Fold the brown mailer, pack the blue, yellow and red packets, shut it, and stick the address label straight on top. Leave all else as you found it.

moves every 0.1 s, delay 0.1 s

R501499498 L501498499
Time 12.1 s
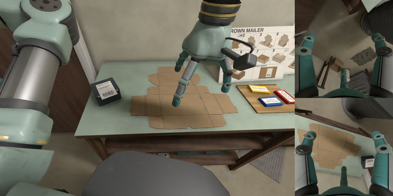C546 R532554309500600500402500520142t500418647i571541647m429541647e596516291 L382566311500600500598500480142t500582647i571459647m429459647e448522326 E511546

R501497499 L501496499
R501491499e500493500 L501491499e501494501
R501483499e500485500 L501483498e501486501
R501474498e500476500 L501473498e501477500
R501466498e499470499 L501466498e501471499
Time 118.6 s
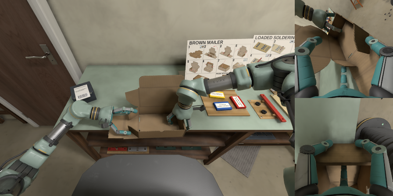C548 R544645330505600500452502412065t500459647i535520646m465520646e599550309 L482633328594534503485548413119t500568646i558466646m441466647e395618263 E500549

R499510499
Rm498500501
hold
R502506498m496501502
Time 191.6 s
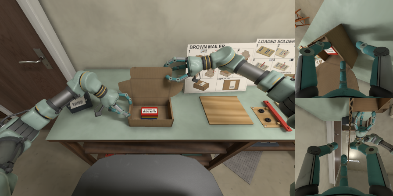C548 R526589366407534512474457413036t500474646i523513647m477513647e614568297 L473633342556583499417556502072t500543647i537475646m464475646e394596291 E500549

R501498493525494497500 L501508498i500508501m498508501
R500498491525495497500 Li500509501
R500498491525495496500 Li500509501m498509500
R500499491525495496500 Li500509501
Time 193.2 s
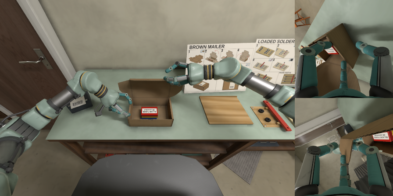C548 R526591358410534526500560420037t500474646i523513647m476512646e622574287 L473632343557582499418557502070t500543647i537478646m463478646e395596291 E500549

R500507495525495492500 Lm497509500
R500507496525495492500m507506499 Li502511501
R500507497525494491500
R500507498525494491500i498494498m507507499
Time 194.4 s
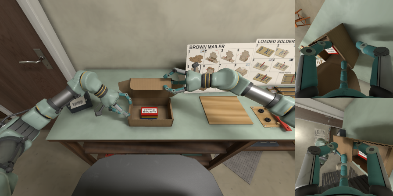C548 R525597355413534535522592466035t500474646i523512646m480512646e624578283 L473632343557582498418557502070t500543647i537478647m463479646e395596291 E500549

R500499500500500500500m501508500
R500497501494501502500
R501494502486503505500i497495499m501508501 Li503511500
R502492503481504507500
R502491503478505507500 Lm496508501
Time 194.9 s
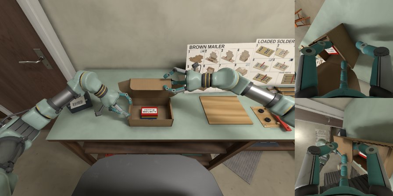C548 R525596355412534534520590461036t500474646i522513646m479514646e624578283 L473632343557582498418557502070t500543647i537479647m463479646e395596291 E500549

R502492503477505507500
R502492503477506507500m501505500
R502492504477506507500i498494498m500504500
R502493504476506507500m500503500 Lm495508500
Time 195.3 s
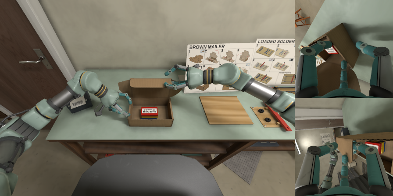C548 R526594356411535530510579439037t500474646i522513647m479516647e623576285 L473632343557582499418557502070t500543647i537479647m463479647e395596291 E500549

R503493504476506507500m500502500
R503493504476506507500i498495497e498492506 Li503510500
R503494504477506507500m500501500e498491506
R503495504477506507500m500500501e498493505
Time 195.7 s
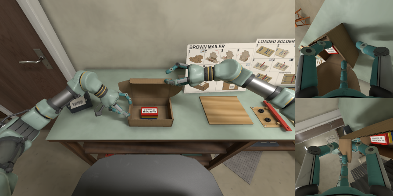C548 R527592357410535527499561420037t500474646i522512647m478516647e623574286 L473632343557582499418557502070t500543647i537479646m463479647e394596291 E500549

R503495503477506506500 Lm494507501
R502496503476507506500m500499500
R502497503476507506500
R501497502476507506500i497498499m500499499
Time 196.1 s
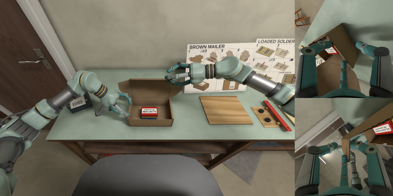C548 R528591359409534524490538408036t500474646i523511645m478515647e622572287 L473632343557582499418557502070t500543647i537479646m463479647e394596291 E500549

R501497502476507506500i498499500m500499499
R500497502477507505500i498500500
R499498502484505504500i499501501m500499500
R499498501i499502501
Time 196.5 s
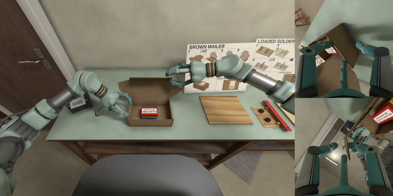C548 R528590359409534522481512403034t500474646i521509645m478514646e622571288 L473632343557582499418557502070t500543647i537479646m463479647e394596291 E500549

R499499500496501501500i500502501 Lm493507501
Ri501502500 Li503510501m493507500
Ri502502500
hold
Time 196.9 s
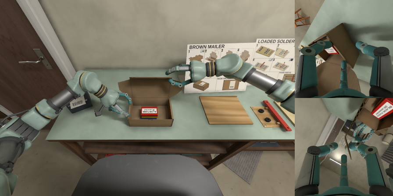C548 R528590360409534522478504403035t500474646i521512646m478513647e622570289 L473632343557582499418557502070t500543647i537479646m463479647e394596291 E500549

hold
Lm493506501
hold
R500499500
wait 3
R520500500
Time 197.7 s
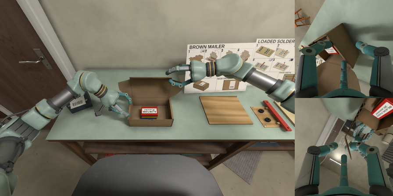C548 R528590360409534522478504403036t500474646i523513646m478513647e622570289 L473632343557582499418557502070t500543647i537479647m463479647e394596291 E500549

R539500501t500498500i502501500m498501500 Li503510500m493506500
R547500504496502501500
R542500508491503502500t500496500i504502500m496502500
R530500513485504504500
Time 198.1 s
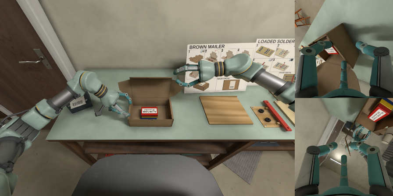C548 R539590360409534522477502403040t500472646i524514646m476514647e625570285 L473632343557582499418557502070t500543647i537479646m462479646e394596291 E500549

R520501516482505504500t500496500i503502500m496502500
R513501518480506505500t500496500i503502500m496502500
R511502519480506505500t500496500i503502500m496502500
R511502519479507505500t500496500i504502500m496502500
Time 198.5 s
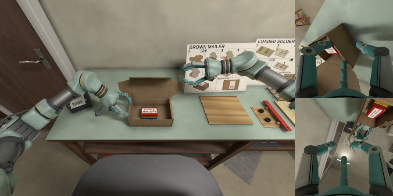C548 R546591365408534521472482406049t500467647i528516646m472517647e624569286 L473632343557582498418557502070t500543647i537479646m462479646e394596291 E500549

R511503518479507505500t500496500i504502500m496502500 Li504510501
R511503518479507504500t500495500i504503500m496502500 Lm494506501
R511504517479506504500i504502500m497502500
R510504517479506504500t500495500i504503500m496502500
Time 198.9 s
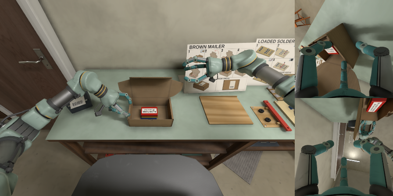C548 R550592371408533520467460415060t500462647i532519646m467519647e621569290 L473632343557582498418557502070t500543647i537479647m462479646e394596291 E500549

R510504516480506505500i504502500m496502500 Lm494505501
R510504515480507505500t500495500i505503500m495503500 Li504509500
R511505515479507505500
R510505514479507505500t500495500i505503500m495503500
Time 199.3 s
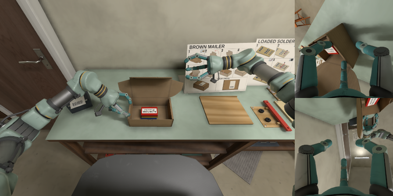C548 R554593376407532518465440428070t500457647i537522646m463522647e616568295 L473632343557582499418557502070t500543647i537478647m462479647e394596291 E500549

R510505514479507505500
R508508512480507504500t500495500i504503500m495503500
R505512510480506504500i503502500
R499521507484505503500t500497500i503502500
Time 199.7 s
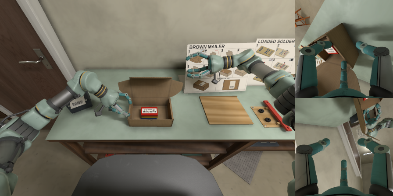C548 R557596380407531518464424447081t500451647i542524646m458524647e611568299 L473632343557582499418557502070t500543647i538478646m463478647e394596291 E500549

R491531505489503503500t500498500i502501500 Li503510501
R482543501494502501500
R476549499497501501500
R480539497
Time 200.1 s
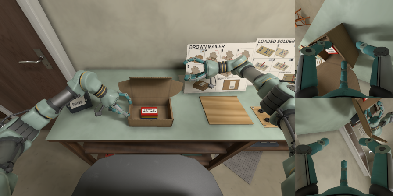C548 R554606382406531517465417458085t500449647i544526646m456525647e605572303 L473632342557582499418557502070t500543647i537478647m462478647e394596291 E500549

R487523498
hold
Lm494506501
hold
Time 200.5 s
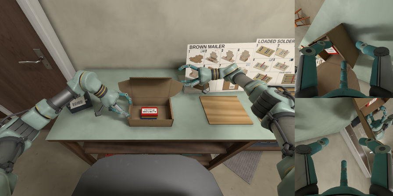C548 R550614382406530517465416458085t500449647i544526646m456525647e601577303 L473632342557582499418557502070t500543647i537478647m462478647e394596291 E500549

hold
R498498486500499499500 L499511498i503510500
R496498474501497499500 L499512498
R492497464501494500500
R487498461501492500500
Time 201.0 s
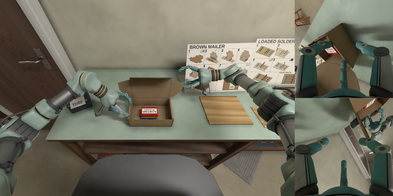C548 R550614378406531516465417457085t500449647i544525646m456525647e605578301 L473632342557582499418557502071t500543647i538478647m463478647e394596291 E500549

R479498464500491500500
R472498469500491500500
R465498476500491500500
R462499483500493500500
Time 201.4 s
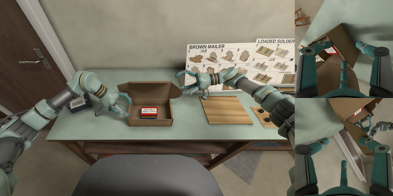C548 R543614367405531507469417454084t500449647i543524646m456525647e612578295 L473632343557582499418557502070t500543647i538478646m463478647e394596291 E500549

R458499491500494500500i502503501
R459499497t500501500i499501501
R467499500t500504500i494498500m505497500 Li503511500
R478499501t500508499i489495499m510494499 Lm494506500
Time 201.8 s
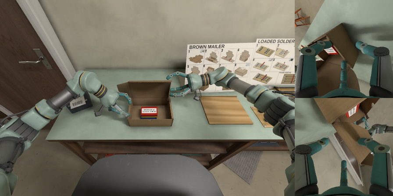C548 R532613364405531501472417452084t500449647i543524647m457525647e609579297 L473632343557582499418557502071t500543647i538478646m463478647e394596291 E500549

R488499500t500513498i484491497m516491497
R493499500t500509499i489494498m511494498
R495499500t500500501i503502501m497502501 Lm495506500
R495500500t500499501i506504502m495503502
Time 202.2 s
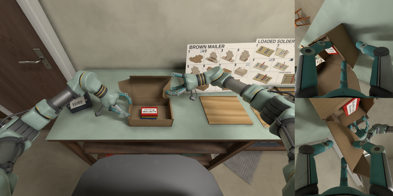C548 R528613364405531501472417452056t500461645i530517644m470517645e607579299 L473632343557582499418557502071t500543647i537478646m462478646e394596291 E500549

R494500500t500499501i506504503 Li503511501
R494500500t500503500i502502501m502499500
R495499500i495498499m504497499 Lm495507501
R495499499t500504499i490495498m508495498
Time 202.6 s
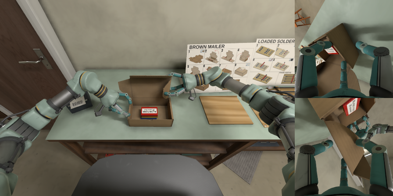C548 R526613364405531501472417452065t500461646i537521647m466520646e607580299 L473632343557582498418557502071t500543647i537478646m462478646e394596291 E500549

R496499500
R496499500
R496499500t500501500m501499500 Li503512501
R496499500i497498499
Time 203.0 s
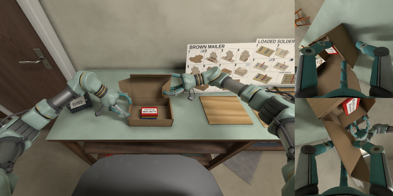C548 R525613364405531501472417452053t500464645i531518646m472516645e607580299 L473632343557582499418557502071t500543647i537478647m462478646e394596291 E500549

R496499500 Lm496507501
R496499500 Li503512500
hold
hold
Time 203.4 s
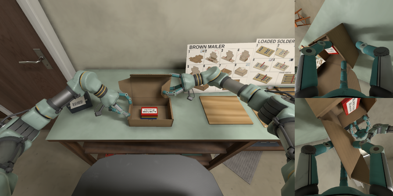C548 R524613364405531501472417452052t500464646i530516645m472515645e606580299 L473632343557582498418557502070t500543647i537478647m463478647e394596291 E500549

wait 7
Lm496507500
hold
Rt500504500i495498500m504498500
hold
Rt500504500i494498500m504498500
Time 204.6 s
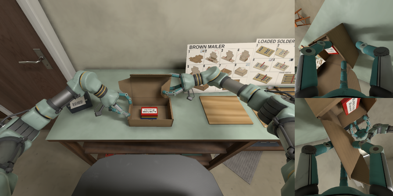C548 R524613364405531501472417452048t500466646i529516645m473515645e606580299 L473632343557582499418557502071t500543647i537478647m462478647e394596291 E500549

Rt500504499i494497499m505498499
Rt500504500i494497499
Ri494497499m505498499
Rt500503500i494497499
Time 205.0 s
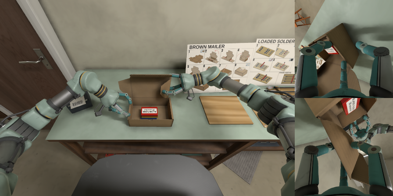C548 R524613364405531501472417452041t500471645i525514646m476513645e606580299 L473632343557582499418557502071t500543647i537478647m462478647e394596291 E500549

Rt500503500i494497499m505498500
Rm505498499 Li503513499m496508500
Rt500503499i494497498m505498499
Rt500503500m505498499
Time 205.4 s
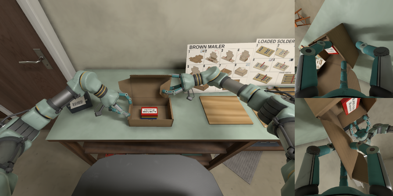C548 R524613364405531501472417452035t500474645i523513646m479511645e606580299 L473632343557582499418557502071t500543647i538478646m463478646e394596291 E500549

Ri494497499 Li502513500
Rt500502500i494497499
Rt500502500m505499499
Rt500502500i494497498m505498499
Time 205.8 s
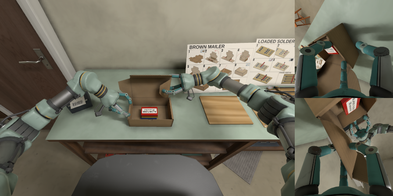C548 R524613364405531501472417452029t500477645i520511646m480510645e606580299 L473632343557582499418557502071t500543647i538478646m462478646e394596291 E500549

Lm496508501
Rt500502500i494497498m505498499
Li502513501
Rt500503499i494497498m506498498
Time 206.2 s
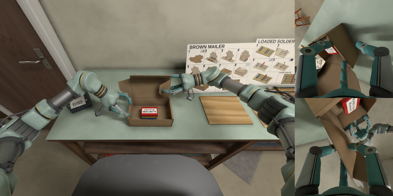C548 R524613364405531501472417452025t500479645i518510645m483508645e606580299 L473632343557582499418557502070t500543647i538478646m463478646e394596291 E500549

Rt500504499i493496498m507498498
Rt500504498i492495497m507497497
Rt500505498i491495496m508497497
Rt500505499i491495496m508497497 Li502513500
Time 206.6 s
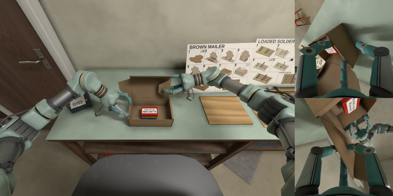C548 R524613364405531501472417452017t500483644i515508645m486506644e606580299 L473632343557582499418557502070t500543647i537478647m463478647e394596291 E500549

Rt500505499i491495496m508497497
Rt500505499i491495496m508497497
Rt500506498i490494496m508497497
Rt500506497i489493494m509496496 Lm497508500
Rt500507498i488493494m509497496
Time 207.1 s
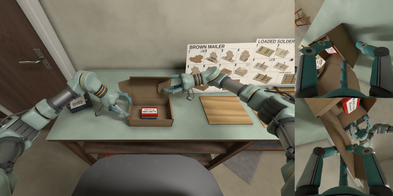C548 R524613364405531501472417452008t500488643i512506644m491503643e606580299 L473632343557582499418557502070t500543647i537478647m463478647e394596291 E500549

Rt500507497i487493493
Ri487492493
Rm508499497
Rt500503498i493496496m504499498 Li502513499
Rt500500501i500500499m500500499
Rt500499500i501501500m499501500
Rt500498500i502501500m498502500
Rt500496500i502501500m497502501
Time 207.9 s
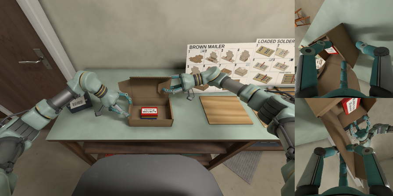C548 R524613364405531501472417452009t500487644i513508645m491502643e606580299 L473632343557582499418557502070t500543647i538478646m463479646e394596291 E500549

Ri502501500m497502500 Li501513500
Rt500497500
Rt500499500
R500500500t500494501i505503500m493505502
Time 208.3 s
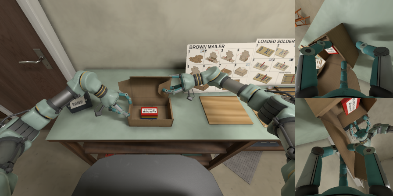C548 R524613364405531501472417452016t500483644i516509645m488504643e606580299 L473632343557582499418557502070t500543647i538478646m463479646e394596291 E500549

R503500499t500493502i507504501m492507503
R510500499t500491502i510506501m490508503
R519499499t500493501i508505501m493506502
R527499499t500493500i509505500m493505501
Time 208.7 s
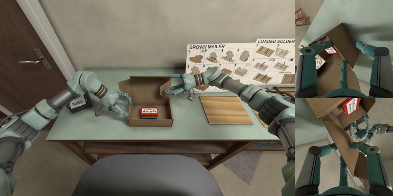C548 R526613364405531501472417452035t500475646i525515646m479511646e607580299 L473632343557582499418557502070t500543647i538478646m463479646e394596291 E500549

R531499499t500495500i506503500m495504501
R533499498t500494500i506503500m494504500
R533499498i501500500m496503500
R533499498t500495500m495503500 Li501513501
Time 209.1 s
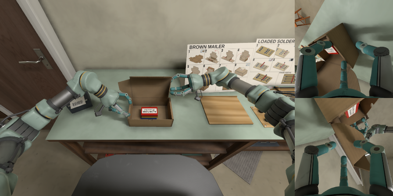C548 R536613363405531502472417452051t500468646i532519646m473516646e610579297 L473632343557582499418557502070t500543647i538478646m463479646e394596291 E500549

R533499498 Lm497507501
R528499498 Li500513501
hold
hold
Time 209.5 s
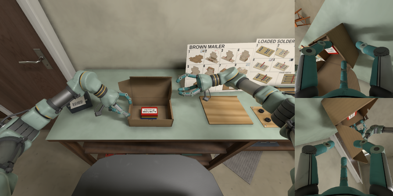C548 R546613363405531502472417452056t500464646i532518646m469518646e613578295 L473632343557582499418557502070t500543647i537478647m463479647e394596291 E500549

Li501513500m497507500
R500499500
hold
Li501513499
R504500494497501499500t500498500i501501500m498501500e504495500 L497504498
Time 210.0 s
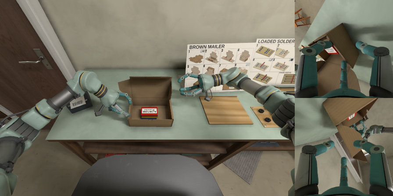C548 R547613363405531502472417452056t500464646i532518646m469518646e613578294 L473632343557582498418557502070t500543647i537479647m463478647e394596291 E500549

R512501486492502496500 L494490498m497507500
R516504476487505489500t500496500i503502500m497502500 L486481500
R514506469484510479500 L475479501
R508508464482513471500t500497500i503502500m497502500 L468480502i499496500m501498500
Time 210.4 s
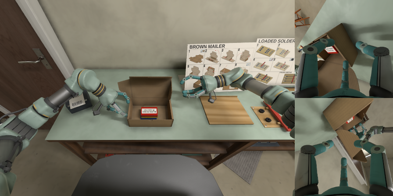C548 R550615358407537501466415460061t500461646i533519646m467519646e617575291 L471630342555583498417555501068t500543647i539490646m460485647e393594290 E500549

R504508463482515467500m498501500 L463484503i499491500m503494500
R500509466482516465500t500497500i503502500m497501500 L463487508i499490500
R496509470481516464500t500498500m498501500 L466488515i500493500
R493509476484514469500 L471489524503501495500t500502500i502495500m499497500
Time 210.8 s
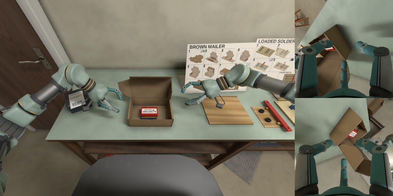C548 R552619348426568504433428485068t500458646i536521646m464521646e627563284 L460625344555584499416555502069t500543647i537481646m462480647e388589289 E500549

R492509481489510478500 L477489533508503487500
R491509485494506487500 L482489542514504478500t500504500i503497500m497498500
R489509487 L488489551518505472500
R488508490 L493489555519505470500t500504500i504498500m496498500
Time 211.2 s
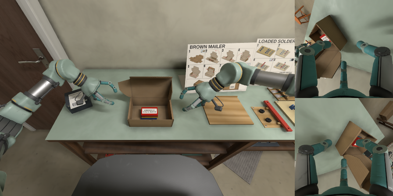C548 R551623341445583501417445501069t500457646i537522646m463521646e626554287 L454621355566575503425566509075t500546647i539477646m461477647e387587288 E500549

R487507494 L496489555518505472500t500503500
R487507498 L499490552517505474500t500501500i502499500m498499500
R487506498 L502491545515504478500t500503500i502499500m497498500
R488505498500501500500 L506492536512503481500t500502500i502499500
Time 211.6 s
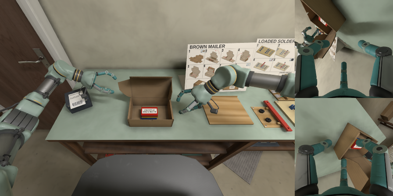C548 R547625340446584501416446501069t500457646i537522646m463521646e624554289 L453618373586550510450582527082t500549647i542476646m458476647e395590295 E500549

R488505497 L509493529510502484500
R488505497500502500500 L516494522508501488500
R485507497500503501500 L526495514
R486506497500504501500 L530496507503500497500
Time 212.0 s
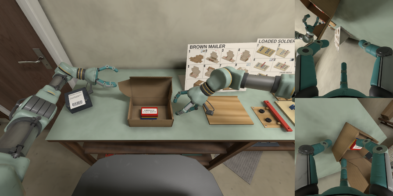C548 R543627340446584502416446503069t500457646i537522646m463521646e622555290 L456616383594533512465586537086t500551647i544475646m456474647e408586305 E500549

R489504497
L512498499
hold
hold
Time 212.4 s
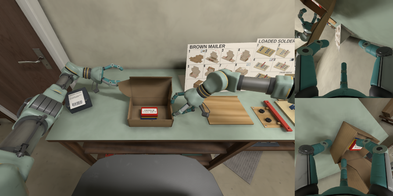C548 R539629339445584503417445505069t500457646i537522646m463521646e621557291 L463615384594531512467586538086t500551647i544475646m456474647e413586307 E500549

hold
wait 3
R501499498 L501498495
L501497494
hold
